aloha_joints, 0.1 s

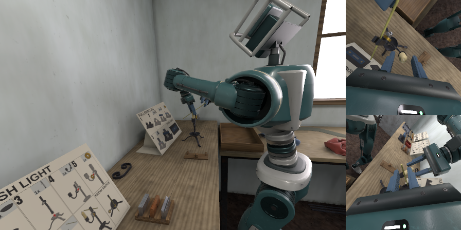R joints 86 53 -92 73 -21 88 26, 470 -195 280, -33 88 -35, 39 46 80, 22. L joints 103 1 -104 64 -55 75 111, 486 -89 242, -17 -28 -95, -82 58 -3, 44. Torso joints 474. Base. Camera -128 755 498, 66 -70 -25, -74 -67 -7
[1.803, 0.024, -1.821, 1.113, -0.954, 1.309, 1.937, 0.40, 1.502, 0.920, -1.613, 1.279, -0.364, 1.538, 0.458, 0.20, 0.474, 0.000, 0.000, 0.000]

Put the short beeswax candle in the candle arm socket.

[1.851, 0.025, -1.822, 1.108, -0.912, 1.336, 1.935, 0.40, 1.514, 0.940, -1.607, 1.244, -0.362, 1.595, 0.454, 0.20, 0.475, 0.000, 0.000, 0.000]
